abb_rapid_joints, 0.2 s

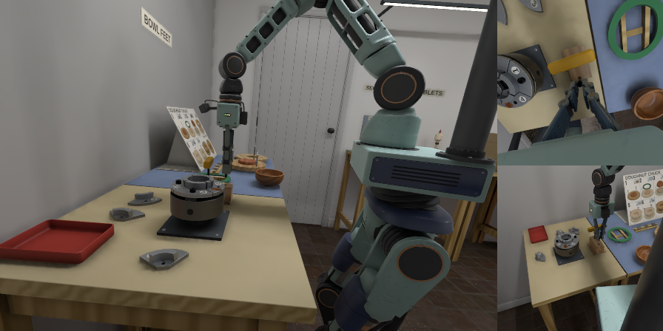R joints 14 34 33 114 -28 40 -160, 459 95 109, -1 0 -100, 28 -96 0, 12. Torso joints 432. Base. Camera 201 704 268, 29 -93 -22, -95 -31 8
MoveAbsJ [14.5,33.9,33.0,114.4,-28.2,40.1,-159.8], vmax, fine, tool0;
g_MoveTo 11.5;
Set_torso [432.0];
Set_base [0.0,0.0,0.0];

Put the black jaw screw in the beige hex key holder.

MoveAbsJ [13.4,35.6,31.8,114.4,-29.6,38.5,-158.7], vmax, fine, tool0;
g_MoveTo 0.0;
